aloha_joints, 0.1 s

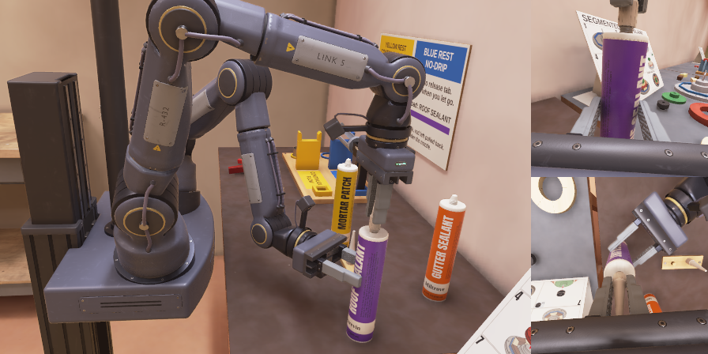R joints -3 15 -6 89 -19 76 -2, 451 -299 251, 0 0 -100, -7 100 0, 18. L joints -56 74 -9 100 4 -69 -5, 446 -292 129, 65 -76 0, -76 -65 -1, 48. Torso joints 539. Base. Camera 189 -927 559, 11 93 -36, 99 -10 4
[-0.976, 1.291, -0.159, 1.754, 0.064, -1.196, -0.090, 0.44, -0.055, 0.256, -0.097, 1.551, -0.336, 1.334, -0.034, 0.16, 0.539, 0.000, 0.000, 0.000]

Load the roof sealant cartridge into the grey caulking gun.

[-0.976, 1.290, -0.159, 1.754, 0.063, -1.194, -0.090, 0.37, -0.095, 0.260, -0.153, 1.552, -0.320, 1.326, 0.370, 0.14, 0.539, 0.000, 0.000, 0.000]
